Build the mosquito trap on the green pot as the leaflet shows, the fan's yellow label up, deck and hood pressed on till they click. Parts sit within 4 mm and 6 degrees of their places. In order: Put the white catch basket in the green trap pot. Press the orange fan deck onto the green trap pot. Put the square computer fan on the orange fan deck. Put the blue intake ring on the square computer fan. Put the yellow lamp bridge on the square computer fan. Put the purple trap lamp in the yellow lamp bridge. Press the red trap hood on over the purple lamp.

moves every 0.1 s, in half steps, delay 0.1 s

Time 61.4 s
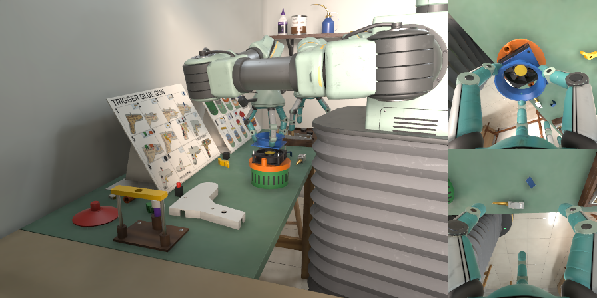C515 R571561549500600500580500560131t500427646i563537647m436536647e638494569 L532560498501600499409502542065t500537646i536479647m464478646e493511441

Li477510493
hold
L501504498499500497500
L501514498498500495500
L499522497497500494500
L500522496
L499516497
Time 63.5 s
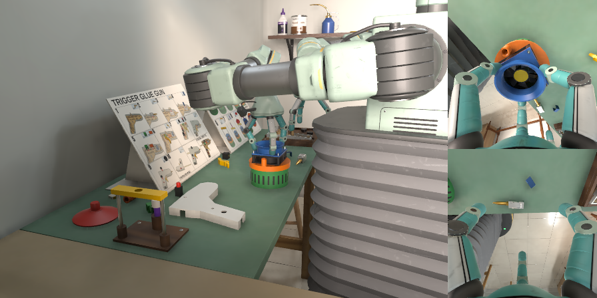C515 R571561549500600500580500560131t500427646i563537647m436536647e638494569 L532566499504600498409505542072t500541646i539477646m461477646e494516440

Li508496500m490495500
Lt500504500i502500500m498499500
Li498501500m502501500
hold
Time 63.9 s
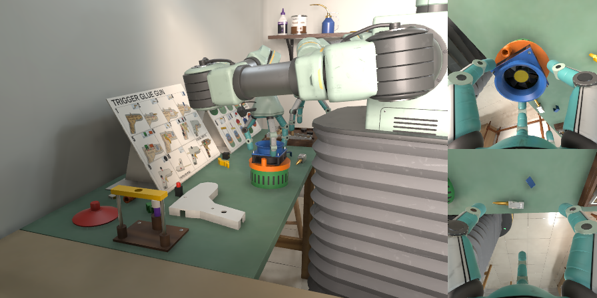C515 R571561549500600500580500560131t500427646i563537647m436536647e638494569 L532566498504600498409505542096t500555647i549472647m450471646e493516440

hold
L501484498
L501470498
L501448498
L500436496
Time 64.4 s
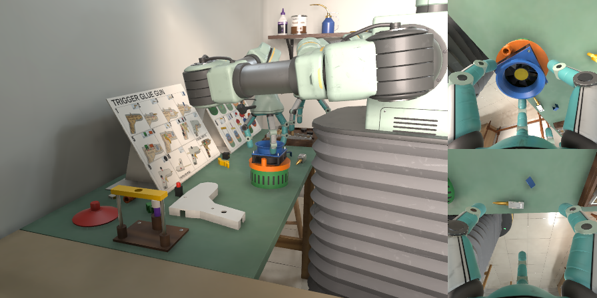C515 R571561549500600500580500560131t500427646i563537647m436536647e638494569 L532563498504600498409505542095t500555647i548472647m451472646e493514440

L491434484500498500500
L480442469500494500500t500497500i497502500m504502500
L458454443500490500500t500489500i490506500m511506500
L442464418500484500500i490506500e456488422
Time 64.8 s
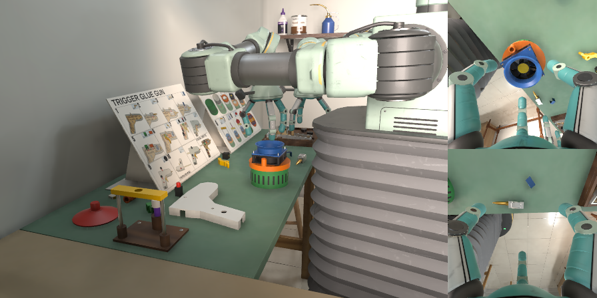C515 R571561549500600500580500560131t500427646i563537647m436536647e638494569 L530553496504600498409505540092t500554647i547473647m453473646e492507439

L429474400500478500500t500489500i490506500m510506500e450498400
L424482393499472502500t500489500i490506500m510506500e451504389
L422488392499468502500t500488500i490506500m510506500
L422492392499462502500t500496499i494504499m506504499
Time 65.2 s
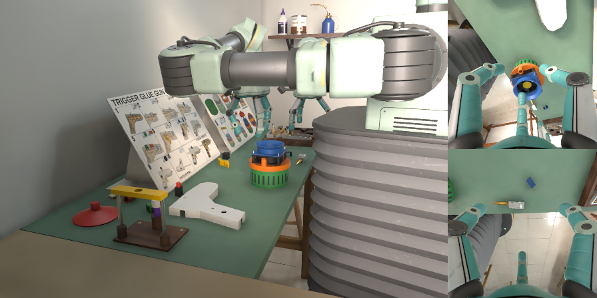C515 R571561549500600500580500560131t500427646i563537647m436536647e638494569 L518549480504600499404504528062t500539647i534480647m466480647e484506423

L422494392499458502500t500484495i479512492m521512493
L420494391498456504500t500497499i496502499m503502499
L421496389498456504500t500485496i483510494m516509494
L421498389498456504500t500505503i507496504m493496504
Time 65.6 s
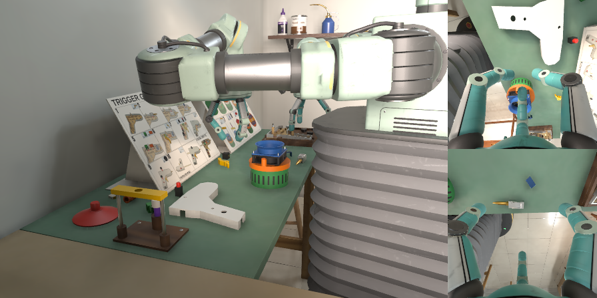C515 R571561549500600500580500560131t500427646i563537647m436536647e638494569 L505549462503600499400503504035t500528644i521488644m479488644e478507402

L423498390499456502500i507496503m493496503
L422498392499454502500
L422498392499454502500
L422500392501456503500
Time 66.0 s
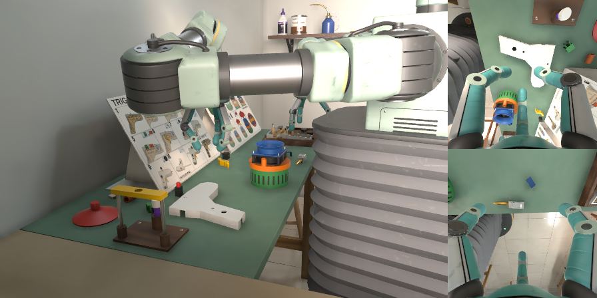C515 R571561549500600500580500560131t500427646i563537647m436536647e638494569 L492548444502600500402502478046t500531647i526485646m473484646e478506379

L422502392501456503500
L424506393501458503500
L425510396499462502500
L430514403499468502500
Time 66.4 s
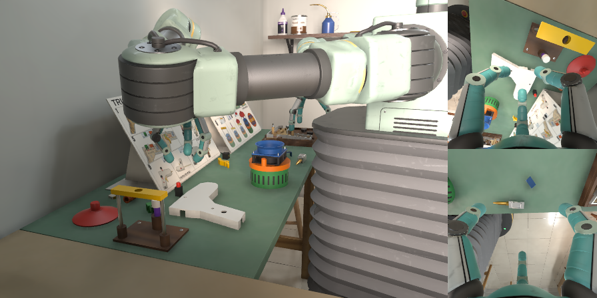C515 R571561549500600500580500560131t500427646i563537647m436536647e638494569 L480549428501600501410501457047t500532647i527484647m472484646e482507359

L444518419499474502500
L459520441499478502500
L476518464499484502500
L489514483499490502500
